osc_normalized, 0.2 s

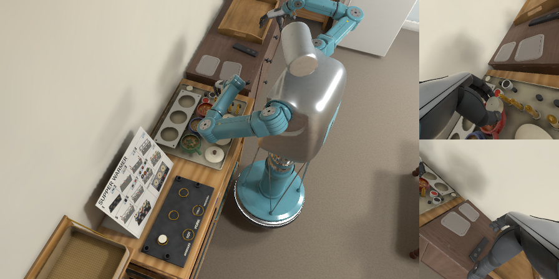R 360 -443 338, 0 1 -100, 99 17 0, 96, tips 15 -12 123, 21 106 124, 4 106 125. L 421 -9 158, 1 -1 -100, -95 32 -1, 31, tips 15 -22 124, 24 -68 125, 6 -68 125. Base. Camera -125 1131 1579, 26 -50 -82, -86 -50 3

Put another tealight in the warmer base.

[0.000, 0.000, 0.000, 0.000, 0.000, 0.000, -1.00, 0.000, 0.000, 0.000, 0.000, 0.000, 0.000, 0.000, 0.000, 0.000, -0.038, 0.361, -0.049, 0.000, 0.005, 0.214, 0.66, 0.000, 0.000, 0.000, 0.000, 0.000, 0.000, 0.000, 0.000, 0.000, 0.000, 0.000, 0.000]
